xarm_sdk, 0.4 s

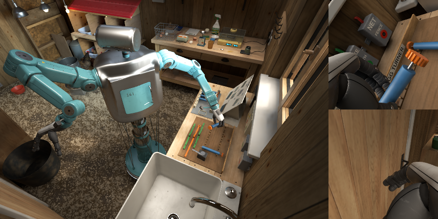R 352 -489 507, 50 -41 -76, -63 -78 0, 96, tips 15 -12 123, 21 106 124, 4 106 125. L 376 498 136, 1 11 -99, -99 -12 -3, 17, tips 16 -31 124, 24 -63 125, 7 -63 125. Base. Camera 919 -200 1139, -62 30 -72, 46 89 -2
right.set_servo_cartesian([351.8, -488.8, 507.1, 180.0, -40.2, -39.1])
right.set_gripper_position(850)
right.move_thumb(15.0, -12.0, 123.1)
right.move_index(21.2, 105.6, 124.3)
right.move_middle(4.0, 106.3, 125.3)
left.set_servo_cartesian([375.6, 498.1, 136.4, -178.5, 6.0, -83.2])
left.set_gripper_position(150)
left.move_thumb(15.7, -30.6, 124.1)
left.move_index(23.8, -62.7, 124.8)
left.move_middle(6.7, -62.5, 124.9)
base.move(0.0, 0.0, 0.0)

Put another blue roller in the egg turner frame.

right.set_servo_cartesian([351.7, -488.8, 507.1, 180.0, -40.2, -39.1])
left.set_servo_cartesian([321.7, 527.4, 143.7, -173.4, 7.6, -56.5])
left.set_gripper_position(19)
left.move_thumb(16.4, -41.0, 121.1)
left.move_index(23.1, -57.6, 123.7)
left.move_middle(6.3, -56.7, 122.6)
